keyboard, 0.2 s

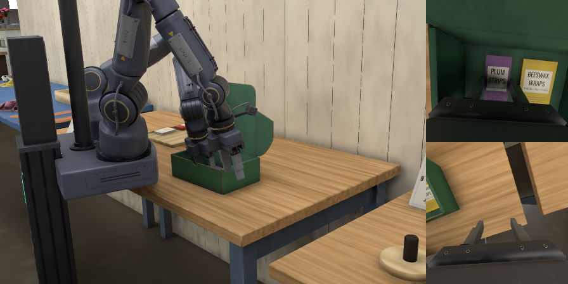R 38 404 1168, 19 98 9, 43 0 -90, 60. L -43 513 1495, 16 98 14, 67 0 -74, 54. Base. Camera 531, -1 27 96, 100 4 0

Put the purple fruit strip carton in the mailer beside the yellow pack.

L> z15
